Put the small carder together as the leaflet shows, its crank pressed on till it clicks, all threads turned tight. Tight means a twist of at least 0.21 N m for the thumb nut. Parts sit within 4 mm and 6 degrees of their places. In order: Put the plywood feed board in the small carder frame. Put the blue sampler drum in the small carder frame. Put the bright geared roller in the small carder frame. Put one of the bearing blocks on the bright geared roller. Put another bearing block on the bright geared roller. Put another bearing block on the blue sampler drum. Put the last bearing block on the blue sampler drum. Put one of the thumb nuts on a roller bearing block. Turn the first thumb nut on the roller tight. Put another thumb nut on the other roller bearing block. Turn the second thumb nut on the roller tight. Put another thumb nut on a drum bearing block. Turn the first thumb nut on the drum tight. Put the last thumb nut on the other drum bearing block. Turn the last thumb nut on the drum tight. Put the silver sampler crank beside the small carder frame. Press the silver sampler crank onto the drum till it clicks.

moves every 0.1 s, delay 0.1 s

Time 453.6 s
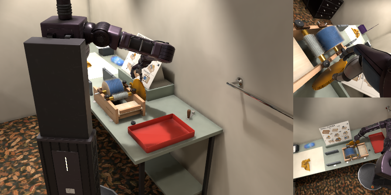C528 R487689668507599509421500561049t513509605i520570606m505570605r492534556l482533549e523615595

R497519445502476499500
R496522446502477499500
R494526446501478499500
R493530448501479500500
R492536451501480500500
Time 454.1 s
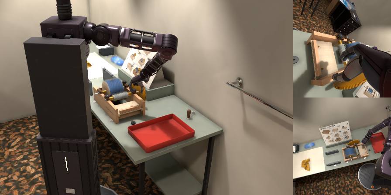C528 R485700641504599515403500526049t513509605i520570606m505570605r492534556l482533549e524608590

R492542455501481500500
R492546464501483499500
R493548472501486499500
R495541484501491499500
R497530493
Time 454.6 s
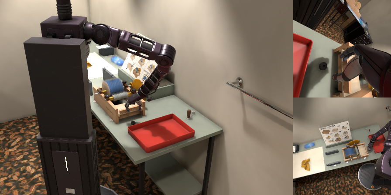C528 R482722623500598518400500498049t513509605i520570606m505570605r492534556l482533549e519625584

R498516499500498500500
R499506500
hold
hold
hold
